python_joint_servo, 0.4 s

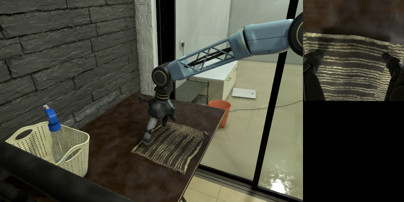R joints 12 83 11 34 -12 52 85, 1035 -140 760, 19 -1 -98, 0 -100 1, 142, tips 0 -84 176, 30 125 157, 0 82 178, -30 124 158. Torso joints 546. Camera 632 565 1299, 46 -78 -43, -87 -49 -5
arm.servo_j([0.204, 1.456, 0.196, 0.592, -0.210, 0.910, 1.485])
arm.gripper.move(0.142)
arm.move_thumb(0.000, -0.084, 0.176)
arm.move_index(0.030, 0.125, 0.157)
arm.move_middle(0.000, 0.082, 0.178)
arm.move_ring(-0.030, 0.124, 0.158)
torso.move(0.546)

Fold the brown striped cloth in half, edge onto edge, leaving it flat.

arm.servo_j([0.189, 1.446, 0.194, 0.582, -0.208, 0.929, 1.498])
arm.gripper.move(0.130)
arm.move_thumb(0.000, -0.076, 0.176)
arm.move_index(0.030, 0.124, 0.157)
arm.move_middle(0.000, 0.075, 0.178)
arm.move_ring(-0.030, 0.125, 0.157)
